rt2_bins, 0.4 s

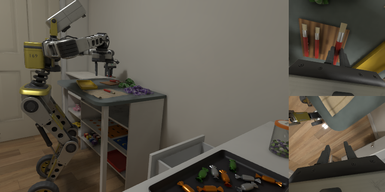R 327 -284 981, 0 0 -100, 100 -1 0, 44. L 479 355 882, 1 0 -100, -87 -50 -1, 17. Base. Camera 191 -1490 1142, 32 92 -23, 95 -31 7

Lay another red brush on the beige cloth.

0 128 128 128 128 128 128 153 118 77 137 129 129 126 231 128 128 128
